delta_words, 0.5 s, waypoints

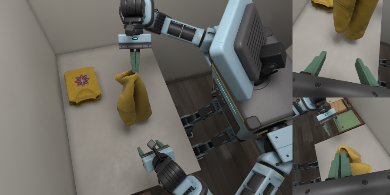R 10 587 410, 8 71 -70, -99 -1 -12, 2. L 77 791 174, -26 77 58, 92 2 39, 70. Base. Camera 1053, 7 89 45, 100 -8 0

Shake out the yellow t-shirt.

R left 3 up 16 near 1 tipaway 1 tipright 1 close 2 L up 16 tipright 1 B500500500
